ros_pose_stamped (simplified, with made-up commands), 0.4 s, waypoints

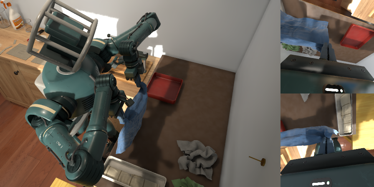R 292 -77 273, 24 0 -97, 1 -100 0, 3. L 292 141 272, 25 0 -97, 0 100 0, 2. Base. Camera 529 -540 1017, -21 63 -75, 95 33 1
right_pose: {position: {x: 0.2919, y: -0.0766, z: 0.2726}, orientation: {x: 0.993, y: 0.004, z: 0.122, w: 0.001}}
right_gripper: {position: 0.0027}
left_pose: {position: {x: 0.2925, y: 0.1409, z: 0.2722}, orientation: {x: 0.002, y: 0.992, z: 0.002, w: 0.128}}
left_gripper: {position: 0.0023}
base: {forward: 0.0000, left: 0.0000, turn_left: 0.000}

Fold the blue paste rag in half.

right_pose: {position: {x: 0.2940, y: -0.0753, z: 0.2637}, orientation: {x: 0.994, y: 0.005, z: 0.110, w: 0.005}}
right_gripper: {position: 0.0012}
left_pose: {position: {x: 0.2941, y: 0.1428, z: 0.2632}, orientation: {x: -0.002, y: 0.993, z: 0.006, w: 0.118}}
left_gripper: {position: 0.0026}
base: {forward: -0.0002, left: 0.0000, turn_left: 0.000}
